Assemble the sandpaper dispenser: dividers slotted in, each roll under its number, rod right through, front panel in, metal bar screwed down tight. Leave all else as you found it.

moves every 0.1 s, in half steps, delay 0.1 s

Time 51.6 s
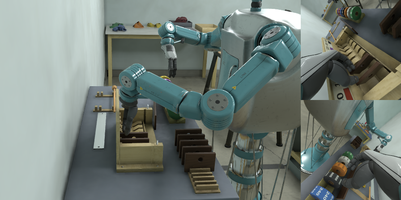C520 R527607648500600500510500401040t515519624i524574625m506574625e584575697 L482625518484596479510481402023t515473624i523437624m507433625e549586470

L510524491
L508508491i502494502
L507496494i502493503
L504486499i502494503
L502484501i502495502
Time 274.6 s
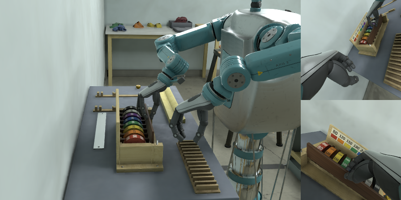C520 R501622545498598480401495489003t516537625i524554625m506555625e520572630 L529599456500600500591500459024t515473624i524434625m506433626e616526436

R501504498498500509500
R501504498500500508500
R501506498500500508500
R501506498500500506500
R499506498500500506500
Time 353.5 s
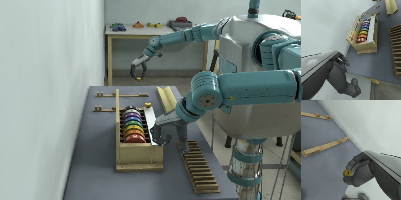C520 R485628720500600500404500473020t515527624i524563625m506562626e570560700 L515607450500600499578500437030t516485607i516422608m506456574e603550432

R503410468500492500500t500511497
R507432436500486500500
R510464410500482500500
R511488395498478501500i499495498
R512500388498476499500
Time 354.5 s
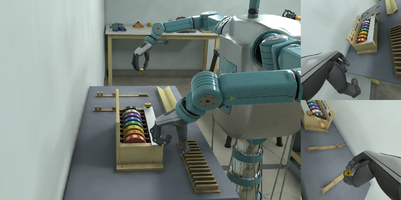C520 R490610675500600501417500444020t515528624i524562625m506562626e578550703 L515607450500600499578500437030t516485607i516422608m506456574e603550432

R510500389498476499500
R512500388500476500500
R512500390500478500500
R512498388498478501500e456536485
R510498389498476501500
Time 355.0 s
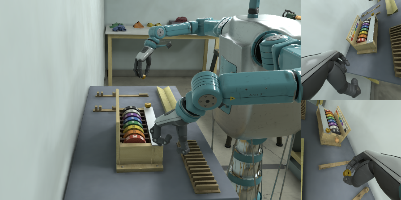C520 R493610646500600501431500427020t515528624i524562625m506562626e569559700 L515607450500600499578500437030t516485607i516422608m506456574e603550432

R510498389500476500500
R512502388500476500500
R512500388498478501500
R512500388498478499500
R512500388500476500500
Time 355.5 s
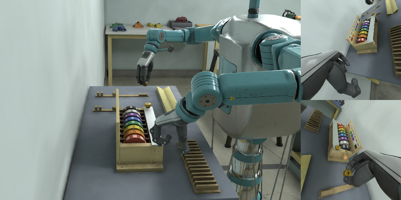C520 R497610616500600500448500414020t515528624i524562625m506562626e552572690 L515607450500600499578500437030t516485607i516422608m506456574e603550432

R512500388500476500500
R512500390500476500500
R512498390498478501500
R512498388498478501500e437516418
R512500388500476500500
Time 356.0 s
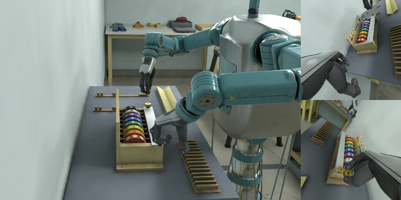C520 R500610587500600500468500405020t515528624i524562625m506562626e534580670 L515607450500600499578500437030t516485607i516422608m506456574e603550432

R512500388500476500500
R512500388498478501500
R512498390498478501500
R512500390500476500500
R512500388500476500500
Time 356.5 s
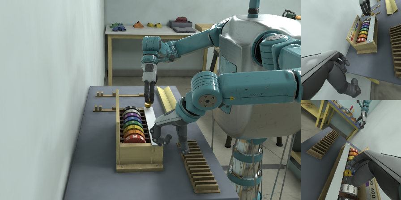C520 R503610557500600500489500401020t515528624i524562625m506562626e522581644 L515607450500600499578500437030t516485607i516422608m506456574e603550432

R512500388498478501500
R512498388499478502500
R512498390499478502500
R512500390498476501500e498466392
R512500388498476501500e501444394
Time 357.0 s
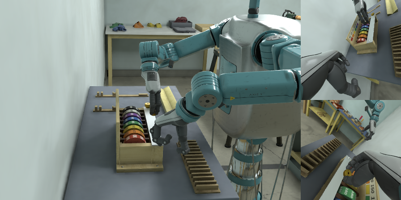C520 R507610527500600500511500401020t515528624i524562625m506562626e520577615 L515607450500600499578500437030t516485607i516422608m506456574e603550432

R510502391498478501500e508434391
R509516408498482501500e520452403
R505534432498486501500e527474419
R502542464e520492453
R499538488e508500483
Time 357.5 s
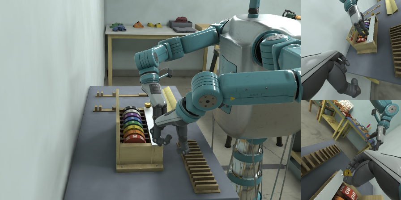C520 R509615504500600500528500404020t515528624i524562625m506562626e525566592 L515607450500600499578500437030t516485607i516422608m506456574e603550432

R498522501
hold
R500500500
hold
hold
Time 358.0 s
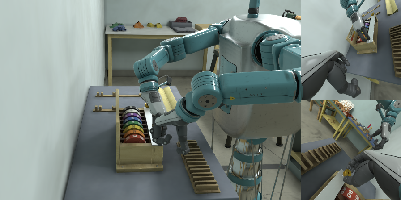C520 R509619503500600500527500404020t515528624i524562625m506562626e525567592 L515607450500600499578500437030t516485607i516422608m506456574e603550432

R501502498501500504500
R503506495
R503510497501500504500
R500512500
R498510501500502500500
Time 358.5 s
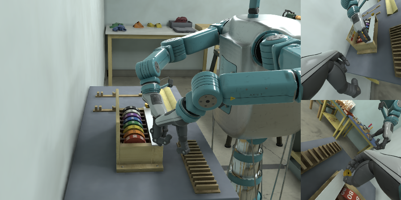C520 R509621502497600500527501404020t515528624i524562625m506562626e525567592 L515607450500600499578500437030t516485607i516422608m506456574e603550432

R500508500500504500500
R500504500500512500500
R500502500500522500500
R500500500500528500500
R500500500500534500500
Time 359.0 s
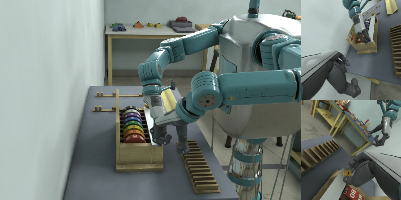C520 R509622502498600500513501401020t514527624i524562625m506562626e524567594 L515607450500600499578500437030t516485607i516422608m506456574e603550432

R500500500500536500500e492502517
R498500501500538500500
R498500501500540500500
R498500501500538500500
R498500501500536500500
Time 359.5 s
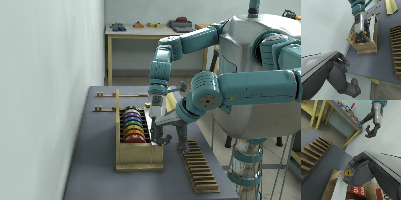C520 R509622502498600501479501402020t514527624i524562625m506562626e522566597 L515607450500600500578500437030t516485607i516422608m506456574e603550432

R498500501500534500500e502506499
R500500500500526500500t501509498i499496499
R500500500500518500500t501507499i499497500m500495498e505514496
hold
hold
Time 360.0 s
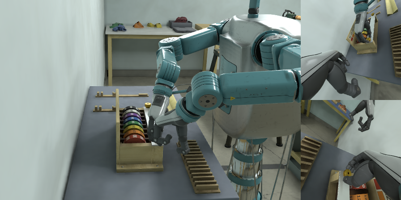C520 R509622502498600501460500409020t515527624i524562626m506562626e523568597 L515607450500600499578500437030t516485607i516422608m506456574e603550432

R498500501500500500500i499497499
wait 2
Rt500504499i500498499m500498499
Rt499500500i501500500m500500501
Rt500499500i500501500m500501500
Rt500498500i500502500m500502500
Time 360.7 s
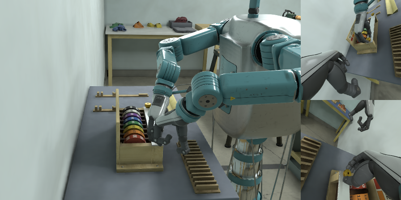C520 R509622502498600501460500409023t515525625i524564626m506563626e523568597 L515607450500600499578500437030t516485607i516422608m506456574e603550432

Rt500498500i499503500m500502499
Rt500497500i500503500m500503500
Rt500493500i500510500m500510500
R502500499i500510500m500510500
Rt500496500
Ri500503500
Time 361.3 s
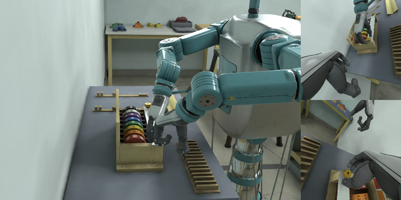C520 R509622502498600501460500409041t515518625i524575626m506574626e523568597 L515607450500600499578500437030t516485607i516422608m506456574e603550432

hold
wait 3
R496500493499500496500
R494502485496500495500
R504502476
R515502473
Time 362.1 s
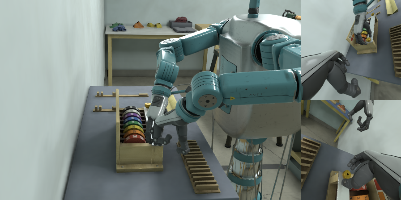C520 R508623500500600500460500409042t515518625i524575626m506575626e524569594 L515607450500600499578500437030t516485607i516422608m506456574e603550432

R512500468t501503500
R498500465
R483500470t501506499
R479502483t499508499
Rt497507499
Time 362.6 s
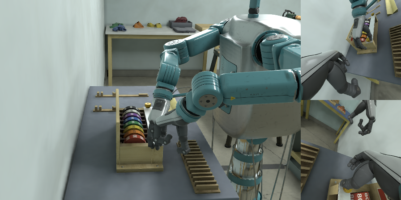C520 R509623492501600500460500409043t518517625i524575626m506575626e529569586 L515607450500600499578500437030t516485607i516422608m506456574e603550432

R492500502
R494500502t494502499
hold
Rt494499500
Rt495497500
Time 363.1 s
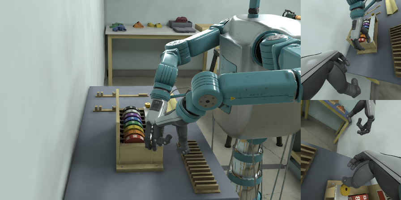C520 R508623492500600500460500409036t517524623i524575626m506575626e529569586 L515607450500600500578500437030t516485607i516422608m506456574e603550432

Rt495496501
Rt495495501
Rt495494501
Rt495493500
R496500507t495492500 B500501500
R496500514t495492500 B500503500
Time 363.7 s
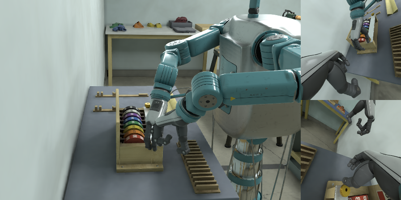C520 R508623492500600499460500409037t515523624i524575626m506575626e529569586 L515607450500600500578500437030t516485607i516422608m506456574e603550432

R495500518t495491500 B499506500
R492500523t495489500 B499509500
R494500529 B499511500
R492500531t495488501 B499512500
R492500536t496488501 B499513500
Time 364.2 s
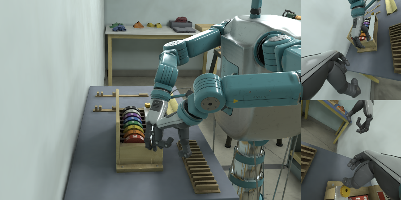C520 R508623491500600499460499408038t515522624i524575626m506575626e527569586 L516607444500600500578500437030t516485607i516422608m506456574e604550427

R492500538t496488501 B499514500
R492502538t496487500 B499515500
R492502538t496486500 B499514500
R492502538 B499513500
R493502535t496487500 B499512500
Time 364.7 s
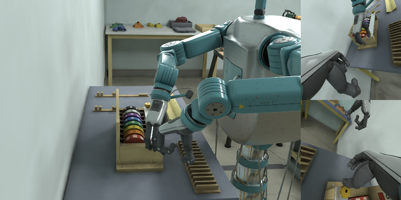C520 R508623491500600499460499408040t515520624i524575626m506575626e524570587 L517607437500600500578500437030t516485607i516422608m506456574e605550419

R494502531t495487500 B499511500
R493502527 B500509500
R492502523t494488500 B500506500
R493502519e493492512 B500503500
Rt493490500
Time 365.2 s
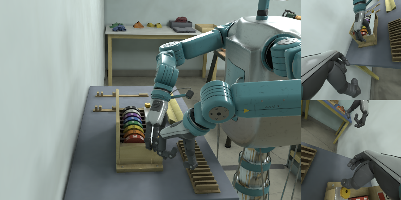C520 R508622491500600499460499409043t517517624i524575626m506575626e523570587 L518607432500600500578500437030t516485607i516422608m506456574e605550415

hold
Rt491492500
R492502509t491494500
Rt490495499
hold
Rt489496499
Rt489497499
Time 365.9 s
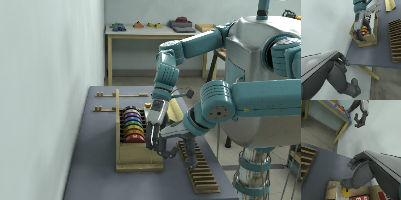C520 R508622491501600499459500409045t517515625i524575626m506575626e523570587 L518607432500600500578500437030t516485607i516422608m506456574e605550415

Rt488497499
Rt488498499
R499500502500500500500t488499499
R498500509
R494500523t489500499
R491502534
R489502541t490497499
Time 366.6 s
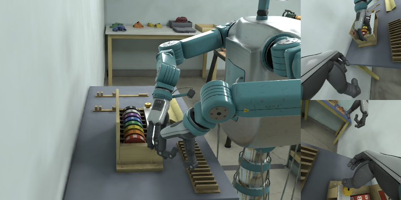C520 R510622493501600498459499409038t516522624i524575626m506575626e522570589 L518607432500600500578500437030t516485607i516422608m506456574e605550415

R485502544t489494499
R484504538503500503500t488494499
R488504518t487497498
R507502490
R515500473t505503501
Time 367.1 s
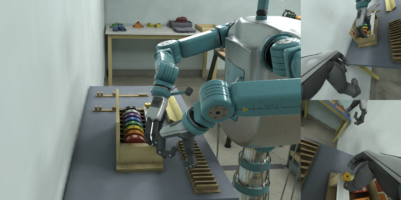C520 R509623499500600500459500409047t504513623i524575626m506575626e521571594 L517607433500600499578500437030t516485607i516422608m506456574e605550415

R507500467t510505502
R491500467t513510502
R473500472t511516500
R463502488t504517499
R458502506t498514498
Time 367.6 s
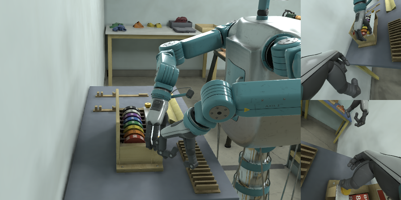C520 R506623492500600500459500409040t522520624i524575626m506575626e523570586 L518607432500600500578500438030t516485607i516422608m506456574e606550415

R467502524t495507499
R480500533t495502500e488494531
R499500534t495498501
R511502532t497495501
R526502524t498491501
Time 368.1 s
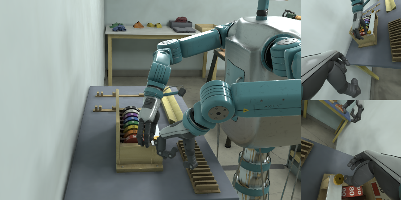C520 R502623499500600500459500409031t514529623i524575626m506575626e521570593 L518607432500600500578500437030t516485607i516422608m506456574e605550415

R534502511t500490501
R538500493t503490501
R533500478t505493501
R520500467t506497501
R505500461t506501500
